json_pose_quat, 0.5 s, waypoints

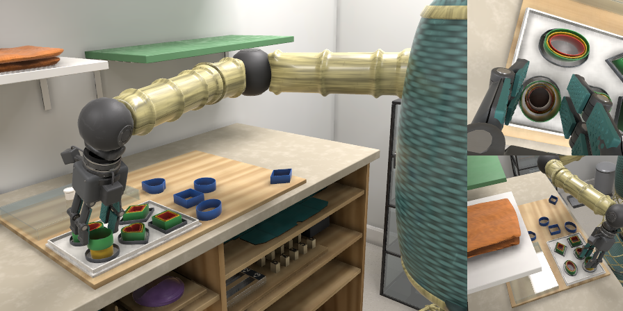R 692 278 80, 39 -11 -91, -26 -96 0, 49. Camera 47 834 469, 49 -82 -31, -86 -50 -4
{"arm": {"position": [0.692, 0.278, 0.080], "rotation": [0.030, 0.969, -0.129, 0.207], "gripper": 0.049}}

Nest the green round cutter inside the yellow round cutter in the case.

{"arm": {"position": [0.692, 0.278, 0.057], "gripper": 0.046}}
